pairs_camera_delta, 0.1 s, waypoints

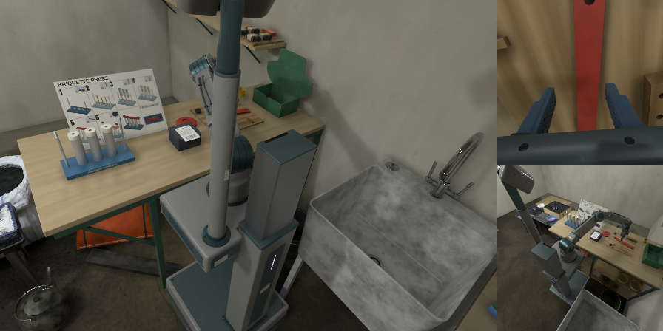R -128 -331 1585, 4 70 71, -51 -60 62, 56. Base. Camera 866, 11 -76 -65

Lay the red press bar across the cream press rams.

position x=+14 y=+1 z=+28 rotation rx=-0.3 ry=+2.7 rz=+2.5 | base forward=+0 left=+0 turn_left=+0.0
